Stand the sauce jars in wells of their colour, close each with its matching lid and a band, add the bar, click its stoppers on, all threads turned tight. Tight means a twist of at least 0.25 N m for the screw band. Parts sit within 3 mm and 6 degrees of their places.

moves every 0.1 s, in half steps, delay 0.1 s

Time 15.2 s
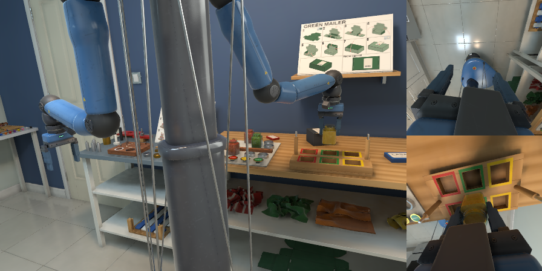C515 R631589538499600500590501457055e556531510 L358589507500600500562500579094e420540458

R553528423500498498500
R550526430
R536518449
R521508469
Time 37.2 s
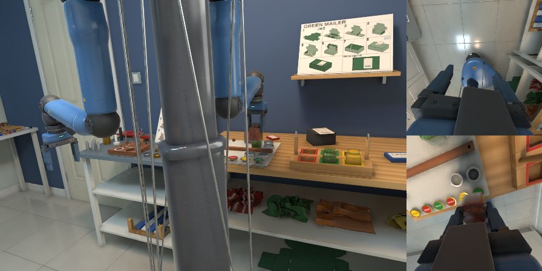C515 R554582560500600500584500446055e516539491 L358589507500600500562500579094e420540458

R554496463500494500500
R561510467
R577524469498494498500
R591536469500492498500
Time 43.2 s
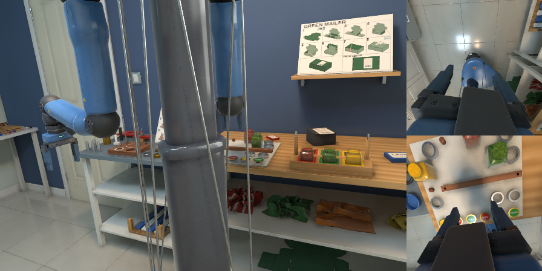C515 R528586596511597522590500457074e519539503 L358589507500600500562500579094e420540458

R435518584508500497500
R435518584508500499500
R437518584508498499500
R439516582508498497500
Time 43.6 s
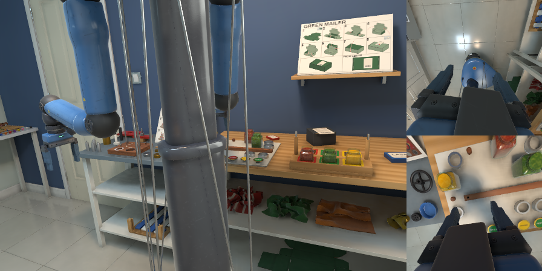C515 R513590615513596527590500457074e517537518 L358589507500600500562500579094e420540458

R448514571508500497500
R462510551
R479506529
R493500511502500500500
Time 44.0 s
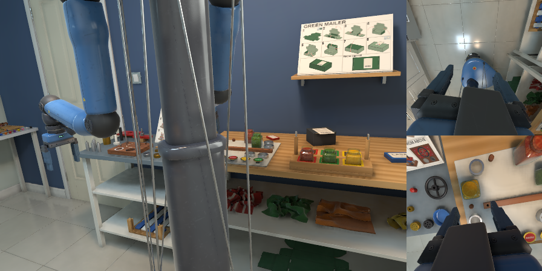C515 R502593629514594530590500457074e511532534 L357589507500600500562500579094e420540458

hold
hold
hold
hold
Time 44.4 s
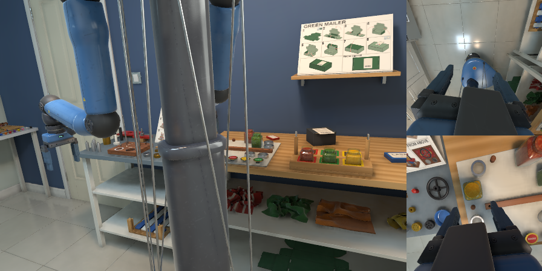C515 R502593629514594531590500457074e511532534 L358589507500600500562500579094e420540458

hold
R500500500
hold
hold
R505512509
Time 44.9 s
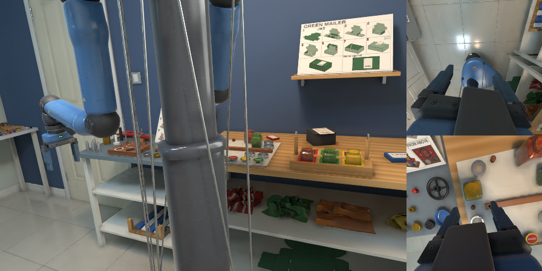C515 R502593630514594531590500457074e511532534 L357589507500600500562500579094e420540458

R510528519
R513538527500498500500
R516542532
R514540531
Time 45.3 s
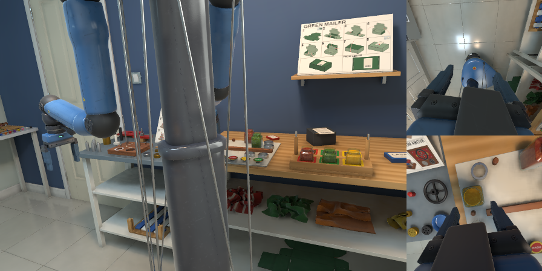C515 R505600634514594531591500458074e511530538 L357589507500600500562500579094e420540458

R513534525
R511526521
R508520517
R505512509
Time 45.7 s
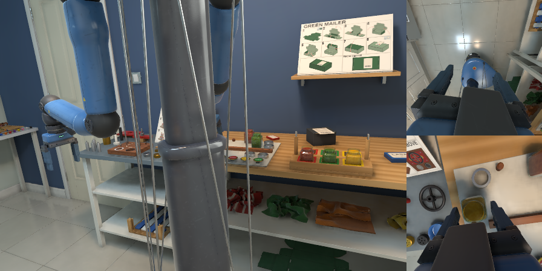C515 R507608640514594531591500458074e511523549 L358589507500600500562500579094e420540458

hold
hold
R500500498500500500476
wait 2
R500498500
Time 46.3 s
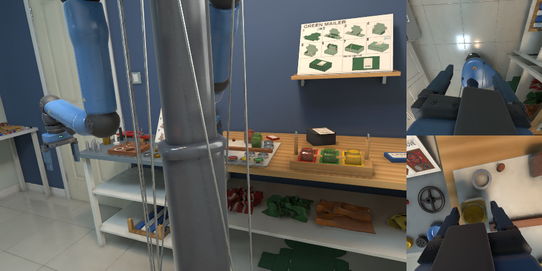C515 R508608640514594531591500458074e511523549 L358589507500600500562500579094e420540458

hold
hold
hold
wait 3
R502480500
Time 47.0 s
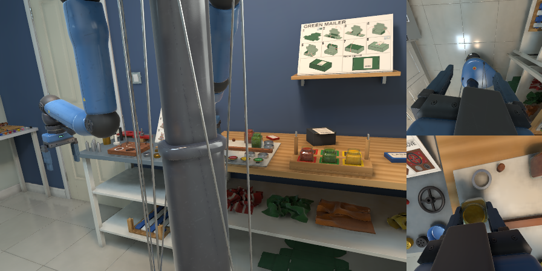C515 R508608640514594531591500458055e511523549 L358589507500600500562500579094e420540458

R509460495500504500500
R532444480500512500500
R554438463500520500500
R567436454502524500500
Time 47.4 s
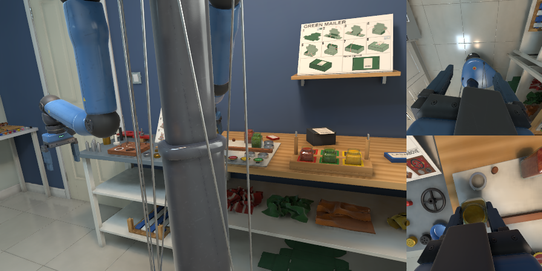C515 R511601639516594530589500454055e513526544 L357589507500600500562500579094e420540458

R575436451502526498500
R579440450500526498500
R579446450500526500500
R582456446500528500500
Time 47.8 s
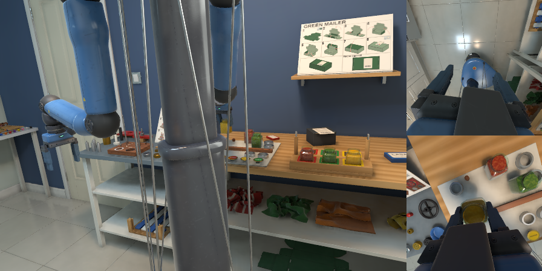C515 R527587628521594527579500438055e518533532 L358588507500600500562500579094e420540458

R586464444498528500500
R590472441500528498500
R592480441500528498500
R592490439500528500500
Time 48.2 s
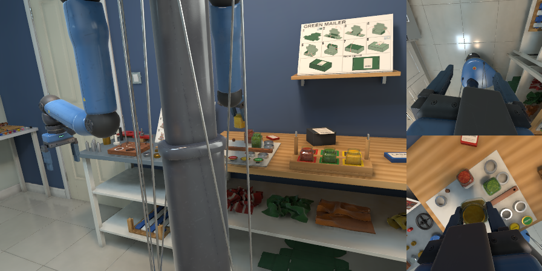C515 R546579616526594522564501423055e522535524 L358589507500600500562500579094e420540458

R592496439500528500500
R592498441500526498500
R592500441500526498500
R590502441500526498500
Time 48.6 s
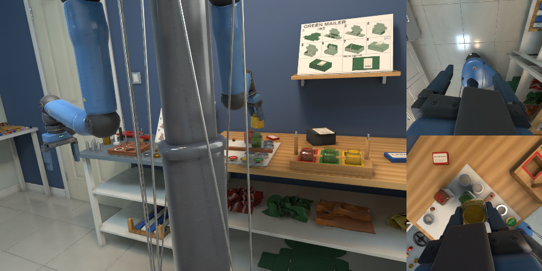C515 R566578602530594516547501411055e525537517 L358589507500600500562500579094e420540458

R590504439500526498500
R590506439500528500500
R590508439500528500500
R590510441500526498500
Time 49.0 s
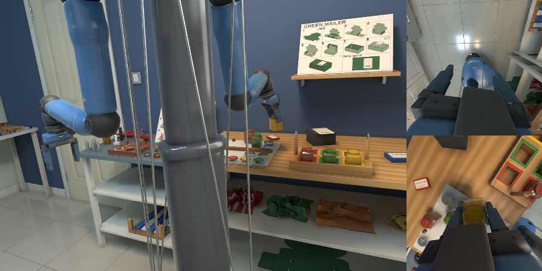C515 R589580587533594509525501403055e530537514 L358589507500600500562500579094e420540458

R588512441500526498500
R588514441500526500500
R588516441500526500500
R588518441500526498500
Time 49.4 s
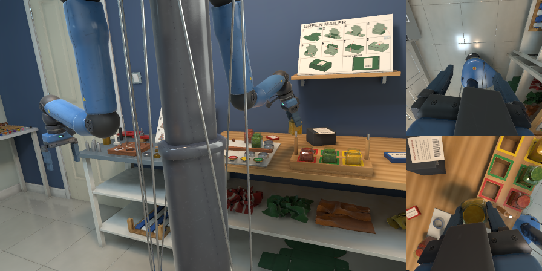C515 R606583576534594503507501400055e534537514 L358589507500600500562500579094e420540458

R588520439498526498500
R586520442500526500500
R586520444500526500500
R586520442500526498500
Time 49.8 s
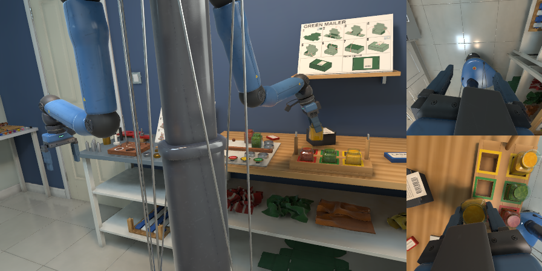C515 R628589561533594495484500401055e546534516 L358589507500600500562500579094e420540458

R586518442500526498500
R584518444500526500500
R579516450500524500500
R556512463500516498500
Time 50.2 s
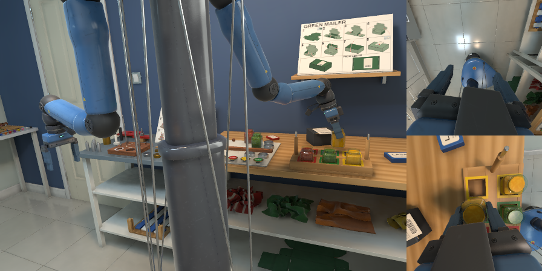C515 R645593549532594489467500406055e556529517 L358589507500600500562500579094e420540458

R534504478500510498500
R517500490500506500500
R509498495
hold
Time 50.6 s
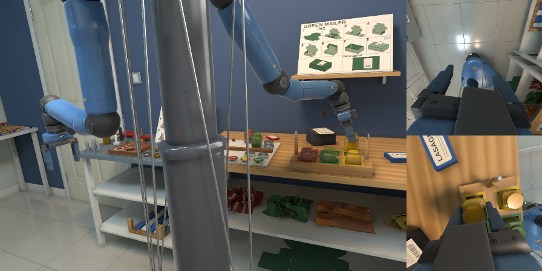C515 R654595543531594486458500409055e564525518 L358588507500600500562500579094e420540458

R502496500
hold
hold
hold
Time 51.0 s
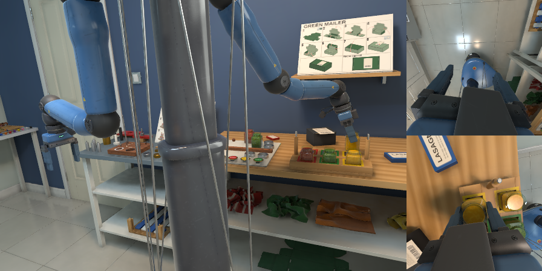C515 R654595543531594486458500409055e565524518 L358589507500600500562500579094e420540458

hold
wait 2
R500508500500502500500
R500520502
R500526502
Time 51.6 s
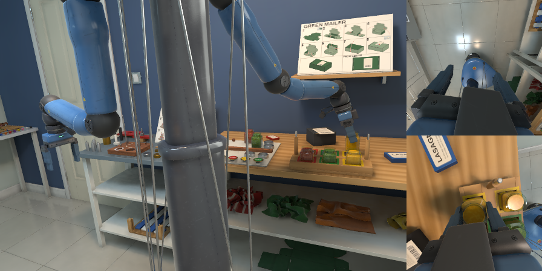C515 R655596543531594486458500409055e566524518 L358589507500600500562500579094e420540458

R498526500500500498500
R498526500
R498526500
R500524500
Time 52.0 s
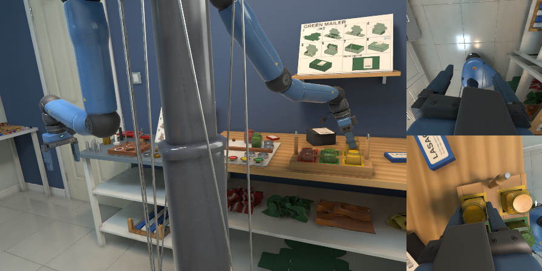C515 R655604543532594485457500410055e568522520 L358588507500600500562500579094e420540458

R500520500
R500510500
hold
hold
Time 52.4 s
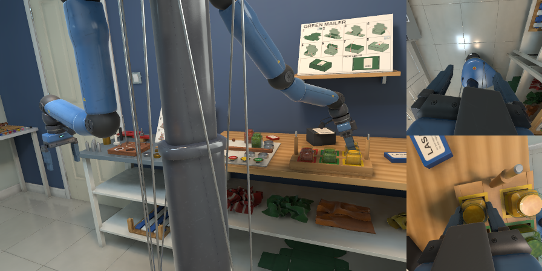C515 R655608543532594485457500410055e570521521 L358588507500600500562500579094e420540458

hold
hold
R500500500500502500512
hold
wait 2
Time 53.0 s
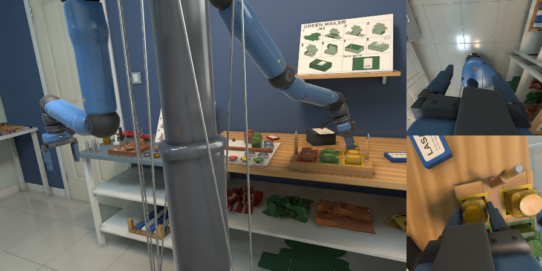C515 R655607543532594485457500410067e570520521 L357589507500600500562500579094e420540458

R498500498
hold
R500490498
R500470500
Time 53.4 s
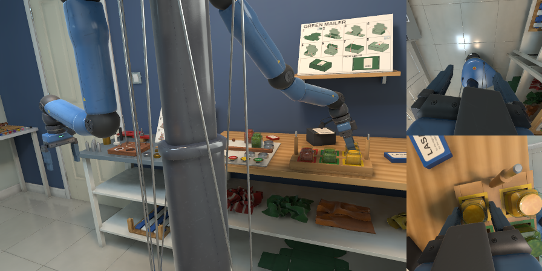C515 R655607543531594485457500410067e569521520 L358589507500600500562500579094e420540458

R496452502
R491440507500500502500
R474442519500498504507
R450456538503500506500
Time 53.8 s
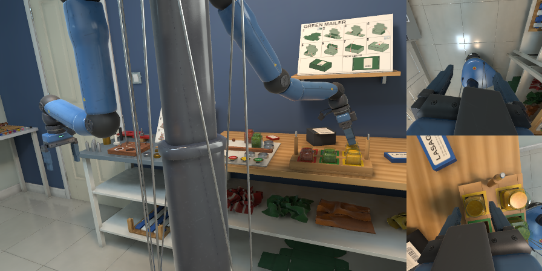C515 R653596544531594486457500410067e565524519 L358589507500600500562500579094e420540458

R430468553503500506500
R420474560503500508500
R417480562503500510500
R415486564503500510500
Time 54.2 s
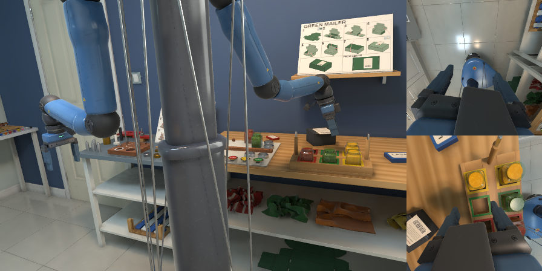C515 R637589556526596488457500410074e556529520 L358589507500600500562500579094e420540458

R415492564503500508500
R415496564505500507500
R413500565505500509500
R415502564503500510500
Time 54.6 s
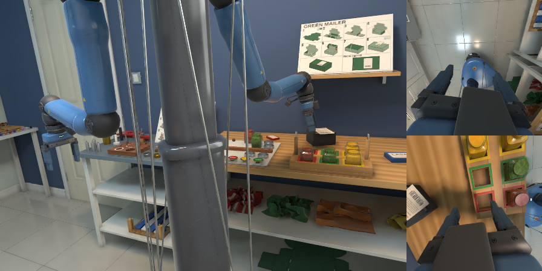C515 R616587572519598491457500410074e546532522 L358589507500600500562500579094e420540458

R415504564503500510500
R415506564505500509500
R415508564505500507500
R415510562505500507500
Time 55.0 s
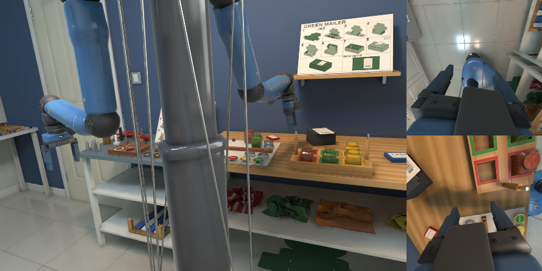C515 R599588585514599494457500410074e542532525 L358589507500600500562500579094e420540458

R415512562503500510500
R417512564503500510500
R417512564505500509500
R415512564505500509500
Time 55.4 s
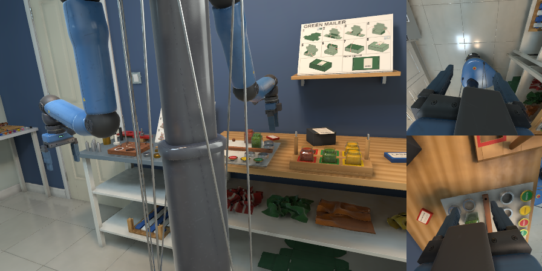C515 R580591599508600496457500410074e538531530 L358589507500600500562500579094e420540458

R417514562505500507500
R420514560505500507500
R433510550503500508500
R452506536503500506500
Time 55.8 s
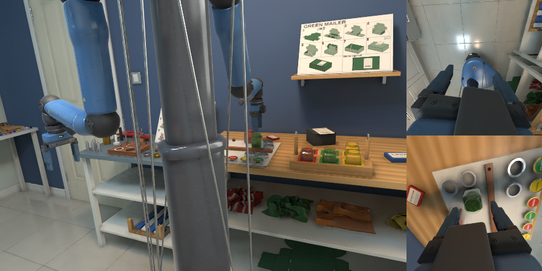C515 R562594613502600499457500410074e534529537 L357589507500600500562500579094e420540458

R472504521
R489500509
hold
hold
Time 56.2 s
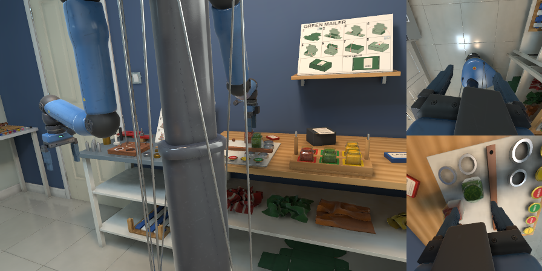C515 R557595617500600500457500410074e533527541 L358589507500600500562500579094e420540458

hold
hold
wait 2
R505512495
R511526493
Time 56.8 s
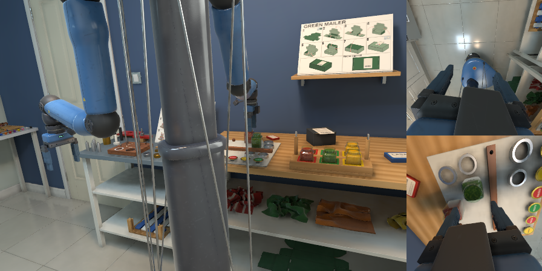C515 R557595617500600500457500410074e533527541 L357589507500600500562500579094e420540458

R515536490500498502500
R519542488
R519542488
R515536492
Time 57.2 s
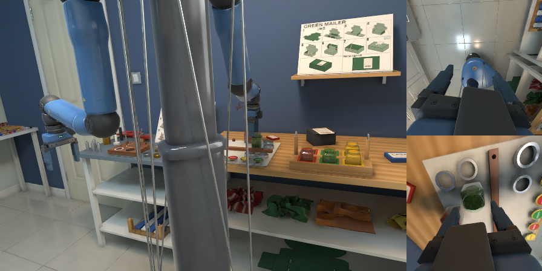C515 R560603615499600500458500409074e535527541 L358589507500600500562500579094e420540458

R513528494
R511522495
R508512497
R502502498
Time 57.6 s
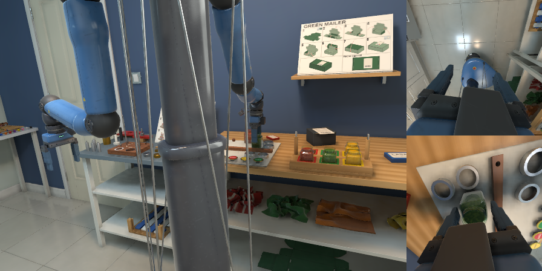C515 R563610613499600500458500409074e536526542 L358589507500600500562500579094e420540458

hold
R500500500500500500476
R500498500
R500498500
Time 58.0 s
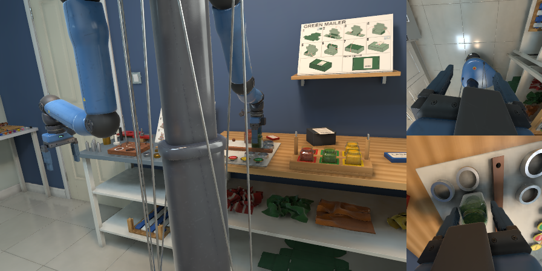C515 R563610613499600500458500409074e537526542 L358589507500600500562500579094e420540458

hold
hold
hold
hold
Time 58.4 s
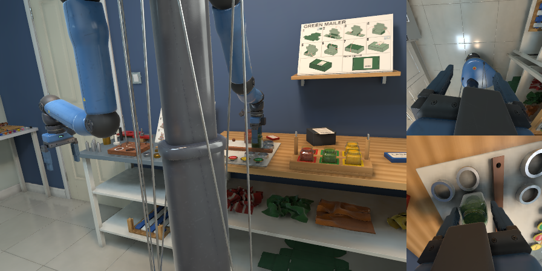C515 R563610613499600500458500409070e537526542 L358589507500600500562500579094e420540458

hold
hold
hold
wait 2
R502482498
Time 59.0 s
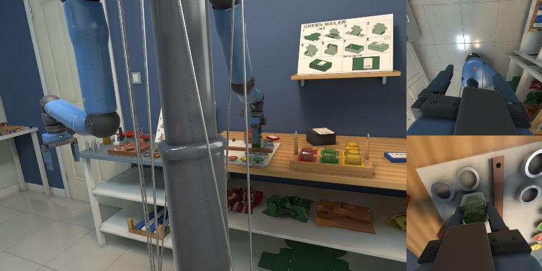C515 R563610613499600500458500409055e537526542 L358589507500600500562500579094e420540458

R509464493
R527456477
R547458456
R564462444
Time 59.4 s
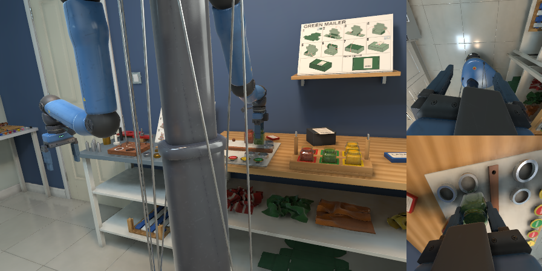C515 R569602608499600500458500409055e537529536 L357589507500600500562500579094e420540458

R573470439
R577480435
R579488434
R577496433
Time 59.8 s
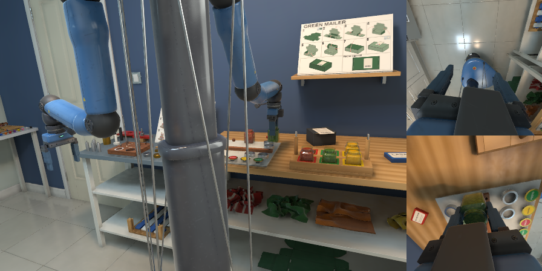C515 R584597595499600500458500409055e540531530 L358588507500600500562500579094e420540458

R577498435500500498500
R577498433
R579496432
R579496432
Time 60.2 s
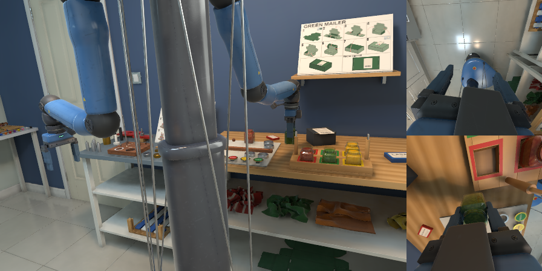C515 R601597580499600500458500409055e545532524 L358589507500600500562500579094e420540458

R579498434
R577498435
R577496433
R575496435
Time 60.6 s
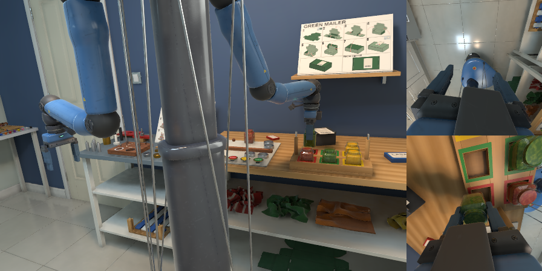C515 R619597565499600500458500409055e552530521 L358589507500600500562500579094e420540458

R570496441
R549496458
R529496474
R514498486
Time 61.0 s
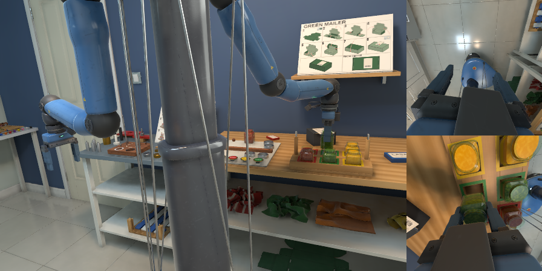C515 R633597554499600500458500409055e562526518 L358588507500600500562500579094e420540458

R509498493
R504496498
hold
hold
